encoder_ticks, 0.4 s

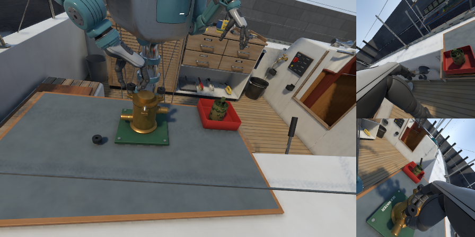R joints -23 88 -16 116 93 -19 -38, 317 -358 175, 0 -1 -100, 66 75 -1, 34, tips 15 22 124, 24 71 125, 7 71 125. L joints 6 7 -15 143 -4 -107 15, 369 179 285, 0 0 -100, -100 0 0, 96, tips 15 12 123, 21 -106 124, 4 -106 125. Torso joints 376. Base. Camera 720 -654 464, -43 65 -63, 73 66 19
1789,3048,1868,3363,3105,1830,1617,34,15,22,124,24,71,125,7,71,125,2119,2124,1874,3670,2007,832,2221,96,15,12,123,21,-106,124,4,-106,125,376,0,0,2048

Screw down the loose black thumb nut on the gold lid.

1833,2940,1933,3304,3208,1610,1346,33,15,21,124,24,71,125,7,71,125,2117,2124,1874,3669,2007,834,2222,96,15,12,123,21,-106,124,4,-106,125,376,0,0,2048
